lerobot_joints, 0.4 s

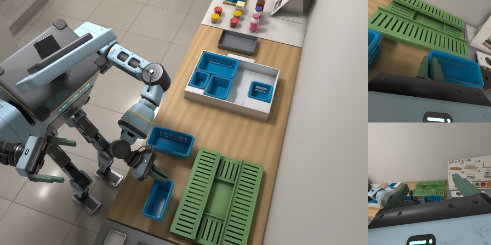R joints 39 91 29 144 69 -41 -131, 433 -256 397, 88 47 -7, 47 -88 2, 110. L joints 126 1 -109 91 -137 88 118, 609 -27 81, 81 18 -56, 28 -95 10, 10. Torso joints 387. Base. Camera 961 -455 1258, -30 48 -82, 83 55 2
{"right_j1.pos": 39.4, "right_j2.pos": 91.3, "right_j3.pos": 28.7, "right_j4.pos": 143.6, "right_j5.pos": 68.8, "right_j6.pos": -40.6, "right_j7.pos": -130.5, "right_grip.pos": 100, "left_j1.pos": 125.9, "left_j2.pos": 0.6, "left_j3.pos": -108.7, "left_j4.pos": 90.8, "left_j5.pos": -136.9, "left_j6.pos": 87.7, "left_j7.pos": 118.0, "left_grip.pos": 9, "t1.pos": 387.0, "forward.pos": 0.0, "left.pos": 0.0, "turn_left.pos": 0.0}

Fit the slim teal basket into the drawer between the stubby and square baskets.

{"right_j1.pos": 39.3, "right_j2.pos": 91.5, "right_j3.pos": 28.6, "right_j4.pos": 143.6, "right_j5.pos": 68.6, "right_j6.pos": -40.5, "right_j7.pos": -130.3, "right_grip.pos": 100, "left_j1.pos": 133.1, "left_j2.pos": 6.0, "left_j3.pos": -104.1, "left_j4.pos": 95.6, "left_j5.pos": -131.2, "left_j6.pos": 89.5, "left_j7.pos": 113.1, "left_grip.pos": 7, "t1.pos": 387.3, "forward.pos": 0.0, "left.pos": 0.2, "turn_left.pos": 0.0}
